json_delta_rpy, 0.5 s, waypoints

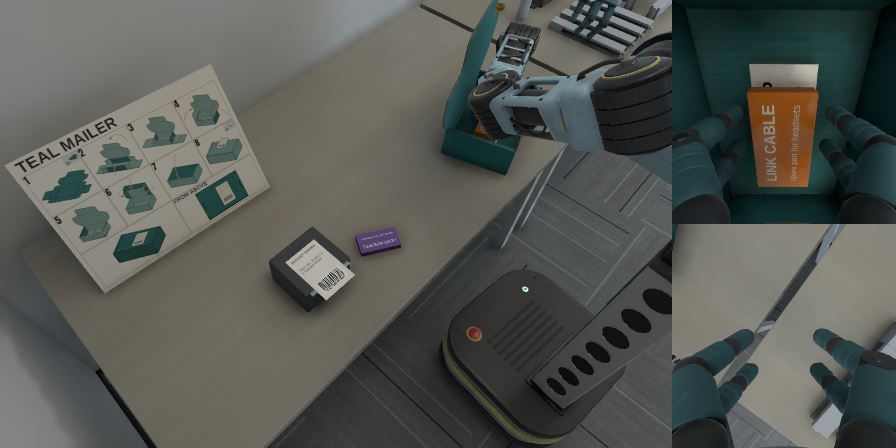R 466 -471 873, 17 26 -95, 69 -72 -7, 52, tips 19 -34 131, 19 34 131, -19 34 131, -19 -34 131. L 426 -94 786, 0 0 -100, -92 -40 0, 73, tips 19 44 131, 19 -45 131, -19 -44 131, -19 44 131. Base. Camera -49 789 1619, 46 -36 -81, -62 -78 -1

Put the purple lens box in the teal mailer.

{"right": {"position": {"x": 0.0, "y": 0.1, "z": 0.1}, "rotation": {"roll": -0.1, "pitch": 0.0, "yaw": 0.0}, "grip": 0.47, "index": {"index_x": 0.0, "index_y": 0.3, "index_z": 0.0}, "middle": {"middle_x": 0.0, "middle_y": 0.1, "middle_z": 0.0}, "ring": {"ring_x": 0.0, "ring_y": -0.1, "ring_z": 0.0}}, "left": {"position": {"x": -4.8, "y": 8.5, "z": 83.1}, "rotation": {"roll": -0.1, "pitch": -0.1, "yaw": -0.5}, "thumb": {"thumb_x": 0.0, "thumb_y": -0.2, "thumb_z": 0.0}, "index": {"index_x": 0.0, "index_y": -0.4, "index_z": 0.0}, "middle": {"middle_x": 0.0, "middle_y": -0.3, "middle_z": -0.1}, "ring": {"ring_x": 0.0, "ring_y": 0.3, "ring_z": 0.0}}, "base": {"forward": 0.0, "left": 0.1, "turn_left": 0.0}}
